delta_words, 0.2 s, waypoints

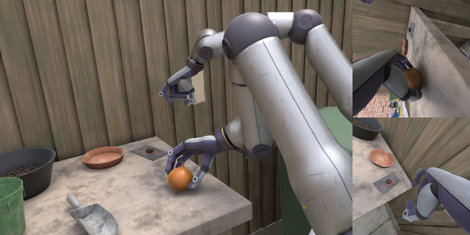R -12 283 1076, -1 100 -1, -85 0 52, 18, tips 17 23 115, 26 80 114, 5 36 98, -11 31 88. L -21 417 779, -62 71 -35, 60 13 -79, 66, tips 17 -8 137, 26 -90 138, 5 -92 138, -15 -86 134. Camera 448, -3 29 96, 100 9 0

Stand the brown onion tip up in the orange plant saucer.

R right 1 down 1 away 1 tipaway 0 open 1t500499501i500499500m500500500r500500500 L up 10 tipaway 0 close 14t501487499i499509499m500506499r500502500
